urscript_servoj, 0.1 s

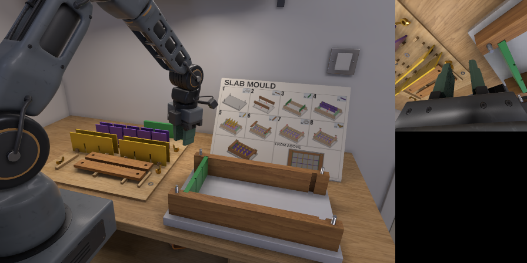R joints 21 30 105 5 44 4, 485 -148 131, 2 5 -100, -46 -88 -6, 29. Torso joints 578. Base. Camera -201 -400 463, 88 27 -39, 30 -96 1
servoj([0.3583, 0.5297, 1.8396, 0.0824, 0.7724, 0.0642])
rq_move(176)
set_torso([0.578])
set_base([0.000, 0.000, 0.0000])

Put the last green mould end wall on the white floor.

servoj([0.2898, 0.5826, 1.7454, 0.1004, 0.7893, 0.2828])
set_base([0.000, 0.000, 0.0001])
